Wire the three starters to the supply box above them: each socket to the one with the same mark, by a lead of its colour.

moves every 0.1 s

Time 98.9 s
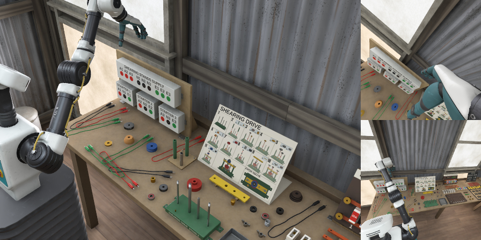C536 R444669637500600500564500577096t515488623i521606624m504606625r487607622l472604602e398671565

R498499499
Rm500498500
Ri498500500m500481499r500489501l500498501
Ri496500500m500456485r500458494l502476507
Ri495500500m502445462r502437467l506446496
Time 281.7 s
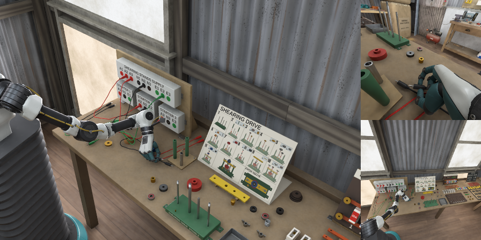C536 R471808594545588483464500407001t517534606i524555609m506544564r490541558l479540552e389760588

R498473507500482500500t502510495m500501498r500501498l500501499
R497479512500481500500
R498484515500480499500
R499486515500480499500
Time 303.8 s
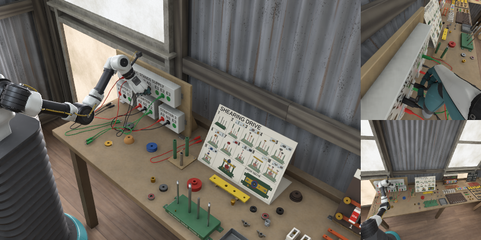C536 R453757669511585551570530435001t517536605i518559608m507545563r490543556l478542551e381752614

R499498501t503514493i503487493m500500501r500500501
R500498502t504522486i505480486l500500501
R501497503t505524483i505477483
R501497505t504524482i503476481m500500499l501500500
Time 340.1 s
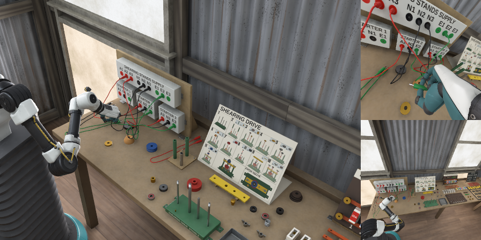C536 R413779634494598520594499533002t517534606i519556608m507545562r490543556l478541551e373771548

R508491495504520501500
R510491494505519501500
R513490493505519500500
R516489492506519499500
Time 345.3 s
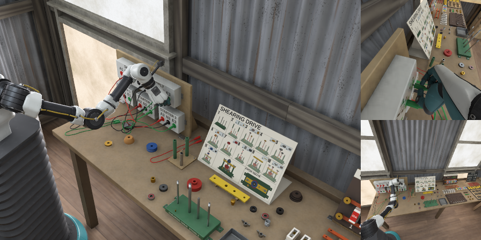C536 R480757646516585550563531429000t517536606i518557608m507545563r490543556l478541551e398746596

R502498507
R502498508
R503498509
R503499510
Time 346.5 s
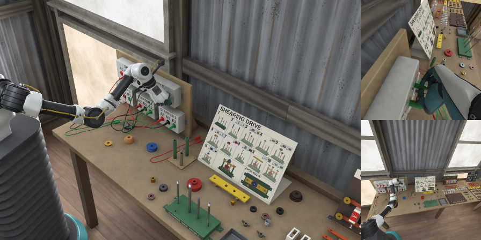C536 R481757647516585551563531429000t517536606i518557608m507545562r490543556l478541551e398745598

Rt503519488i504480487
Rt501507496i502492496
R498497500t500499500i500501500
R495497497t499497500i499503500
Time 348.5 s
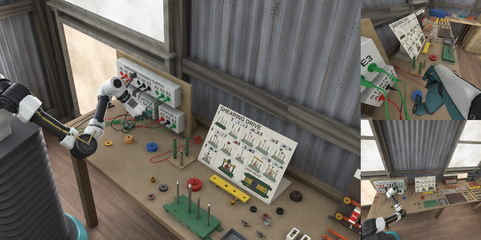C536 R458762623529587540569510428028t516518607i516576607m506544574r490540566l479539560e395756559

R484510486497501498500
R484510486498501498500
R484511487498500498500
R485511487497500498500
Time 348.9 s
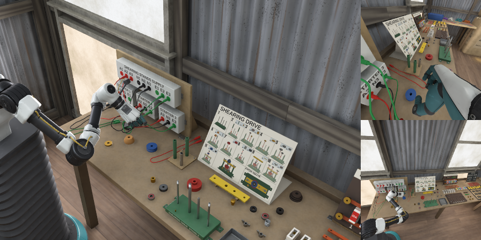C536 R452766617532587537568505427028t516517607i516577607m506544574r490540566l479539560e393755549

R485511487497501498500
R485510488497501498500
R486509490498500498500
R491505494
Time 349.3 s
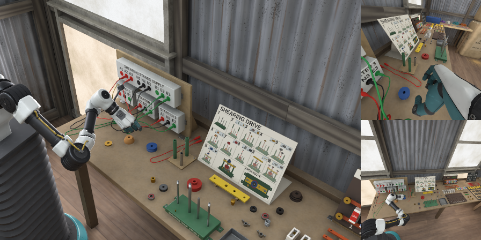C536 R446772611535588533568500427028t516517607i516577607m506544574r490540566l479539560e390755542

hold
hold
hold
hold
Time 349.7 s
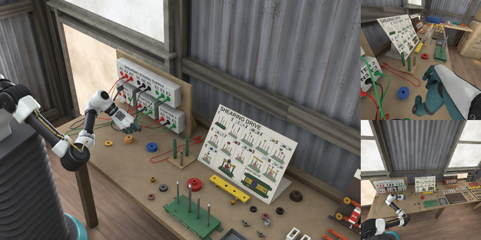C536 R445772611535588533568500427028t516517607i516577607m506544574r490540566l479539560e391754540

R499499502
R500500503
hold
hold
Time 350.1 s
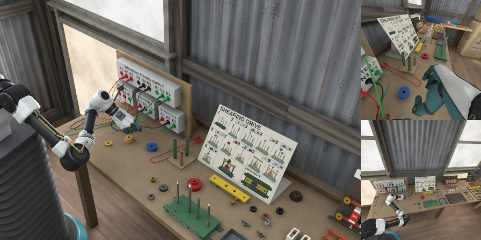C536 R446772612535588533568501427028t516517607i516577607m506544574r490540566l479539560e390756541

hold
hold
B501506501
B504517504
B506531508
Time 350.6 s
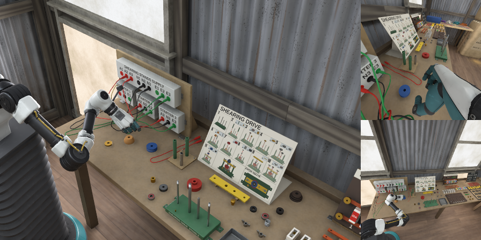C536 R443773614534588534569501427028t516517607i516577607m506544574r490540566l479539560e388756544

B509542510
B511552512
B512559514
B512564516
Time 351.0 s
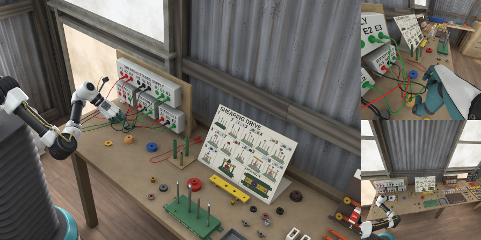C536 R426772632534588534571501429028t516517607i516577607m506544574r490540566l479539560e372757560

B513565516
B513564515
B512560514
B511553513
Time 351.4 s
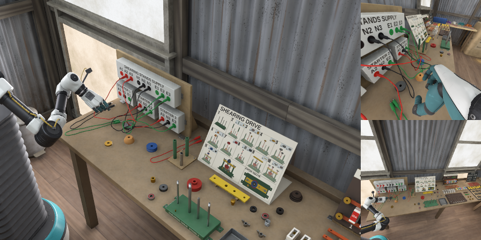C536 R399772657532588536574500433028t516517607i516577607m506544574r490540566l479539560e352756580

B509545511
B507535509
B505523506
B502511503
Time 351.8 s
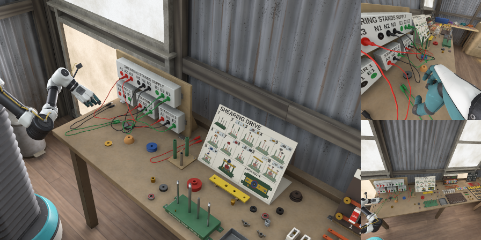C536 R387772668531588536576500435028t516517607i516577607m506544574r490540566l479539560e340755591

hold
hold
hold
hold
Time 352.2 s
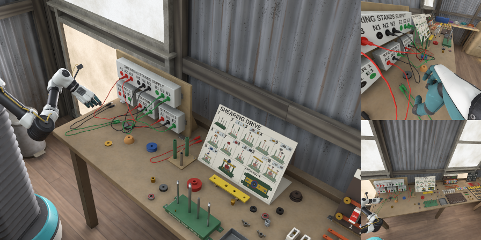C536 R388772667531588537576501435028t516517607i516577607m506544574r490540566l479539560e340755591

hold
hold
hold
hold
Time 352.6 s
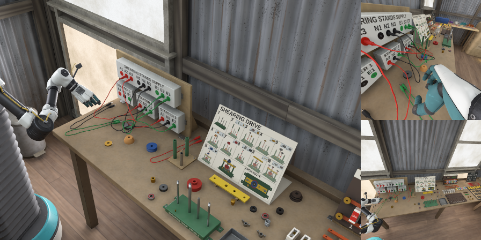C536 R387772668531588537576500435028t516517607i516577607m506544574r490540566l479539560e339756591

hold
hold
R495510500500503500500t500499500i500501500
R491524499500506500500
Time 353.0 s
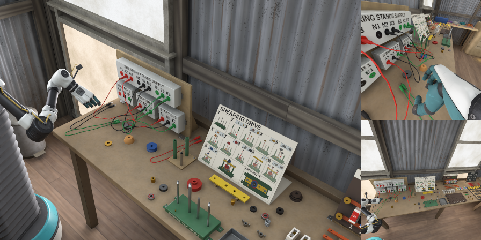C536 R386775667532588536574501433029t516517607i516577607m506544574r490540566l479539560e338758592

R487538499500508500500t500499500
R486544498500509499500
R486548498500510499500
R488548498500511499500
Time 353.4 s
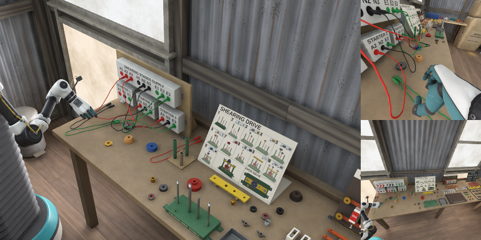C536 R382793666537588531565500424029t516516607i516577607m506544574r490540566l479539560e319773599

R492544500500509499500
R496539502500507499500
R499532503500506500500
R501528503500505500500
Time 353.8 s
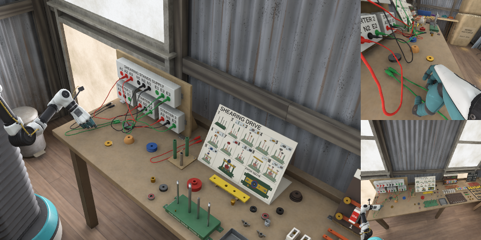C536 R381809666540587527557500418029t516516607i516577607m506544574r490540566l479539560e309779604

R502522503
R502516503
hold
R499503500
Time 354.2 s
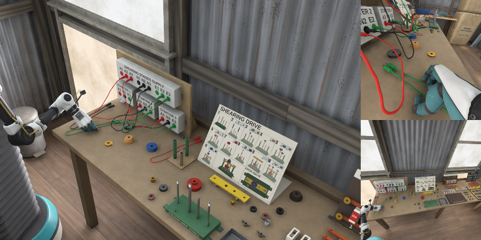C536 R381814667541587527556500417028t517517607i516577607m506544574r490540566l479539560e307779607

Rt500505500i500495500
R500502500
hold
Ri500495501
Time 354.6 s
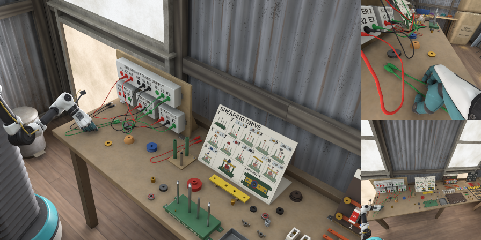C536 R381814667541587528556500417023t517520606i517573607m506544574r490540566l479539560e307779607

hold
Rt499502500i500495500
Rt499502500i500495500
Rt500504500i501495500
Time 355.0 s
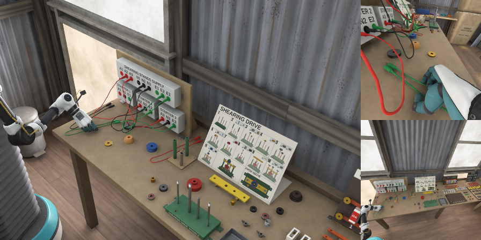C536 R382814667541587527556500417019t518522606i517567607m506544574r490540566l479539560e307779607

Rt500505500i501495500
Ri501495500
Rt499504500i500496500
Rt499504500i500496500
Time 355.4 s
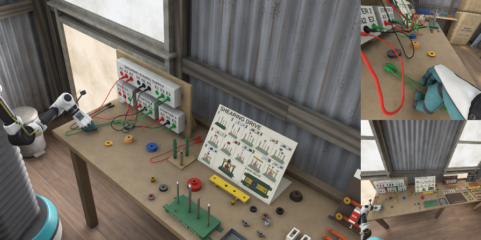C536 R382814667541587527556500417012t518526606i518562607m506544574r490540566l479539560e307779607

Rt499504501i500496501
Rt499504501i500496501
Rt499504500i500495500
Rt499505500i500495500
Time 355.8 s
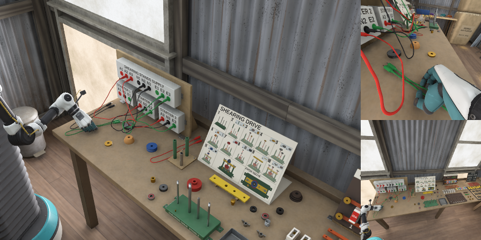C536 R382814667541587527556500417005t518531606i518557608m506544574r490540566l479539560e307779607

Ri501495500
Rt500504500i501495500
Rt500504500i501495500
Rt499504500i500495499
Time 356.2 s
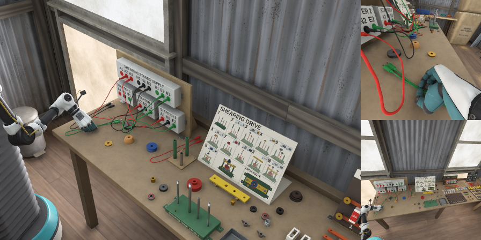C536 R382814667541587527556500417000t518535606i519552608m506544574r490540566l479539560e307779607

Rt499504500i500495499
Rt499500500i500498499
Rt500503499i501497498l500500499
Rt500505497i501494496m500500497r500500497l500500498
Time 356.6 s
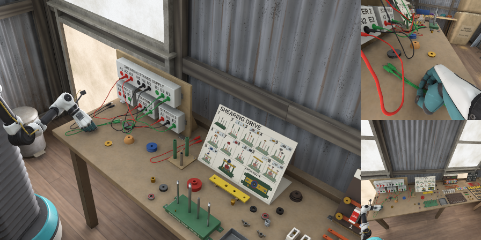C536 R382814667541587527556500417000t518535606i519552608m506544574r490540566l479539559e307779607

Rt500507497i501493496l500500497
Rm500500497r500500497
Rm500500497r500500497l501501497
Rm500500497
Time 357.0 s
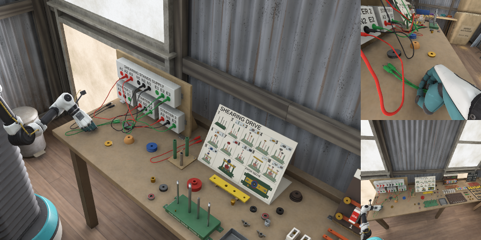C536 R382814667541587527556500417000t518535606i519551608m506544569r491540562l479540556e307779607

Rm500500497r500500497l501501498
Rm500500497r499500497l500500498
Rm500500497l500500498
R497501499m500500497r500501497l500500498
R489501494499498501500m500500497r500501498l500501498
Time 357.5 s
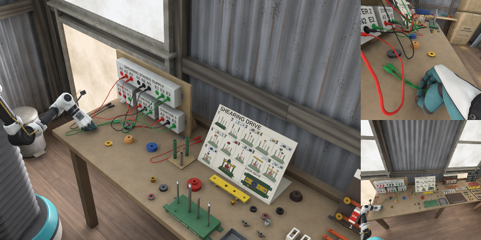C536 R382814667541587527556500417000t518535606i519551608m506544565r490540558l479540553e307779607

R481501489499496501500m500501498
R475501485500494500500r499501499l500501499
R472501484500494500500m500501499
R472500484500493501500r500502499l500501499
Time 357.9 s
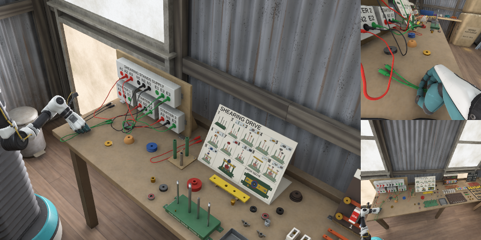C536 R372814662539587530562500421000t518535606i519551608m506545563r490541557l478541551e301780598

R472500484500493501500
R473500484500493500500
R473500485500494500500
R475500486499494500500i502493495
